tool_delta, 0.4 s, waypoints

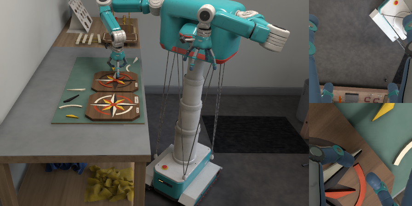R -187 729 1675, -8 96 27, 98 3 18, 26, tips 0 -20 111, 96 0 109, 0 19 112, -96 0 109. L 225 501 1238, 0 100 0, -82 0 57, 126, tips 0 73 123, 73 0 123, 0 -73 123, -73 0 123. Base. Camera 793, 3 50 87, 100 -5 0

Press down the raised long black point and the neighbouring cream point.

R526501481498534500501t500499500i500500501m500500500r500500500 L500500500 B500500500
